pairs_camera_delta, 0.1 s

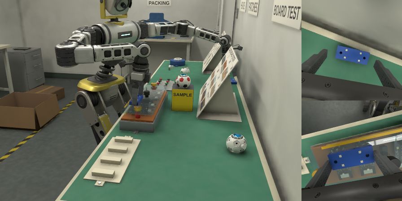R -56 -11 1203, -10 93 35, 19 -32 93, 95. L 517 -179 1789, 30 91 31, -5 33 -94, 110. Base. Camera 1291, 0 -94 -33

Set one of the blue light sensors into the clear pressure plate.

R: position x=+0 y=+4 z=+1 grip=-6 | L: position x=+0 y=+0 z=+0 | base forward=+0 left=+0 turn_left=+0.0
